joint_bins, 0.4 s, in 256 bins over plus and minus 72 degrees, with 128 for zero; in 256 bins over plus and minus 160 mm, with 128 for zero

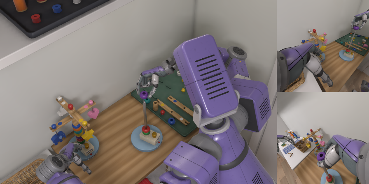R joints 93 61 -53 129 85 -55 73, 428 -47 308, -15 73 -67, 98 21 0, 21, tips 15 21 124, 15 69 125, 7 45 63, -10 42 56. L joints 103 86 -68 98 127 -73 -9, 423 323 267, -25 -43 -87, -87 50 0, 96, tips 15 12 123, 21 -106 124, 4 -106 125, -13 -107 122. Torso joints 458. Base. Camera -219 680 1344, 47 -50 -72, -77 -63 -6

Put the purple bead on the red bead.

127 126 127 128 129 129 125 14 128 128 128 128 128 128 128 128 128 128 128 128 128 128 128 128 128 128 128 255 128 128 128 128 128 128 128 128 128 128 128 128 128 128 128 128
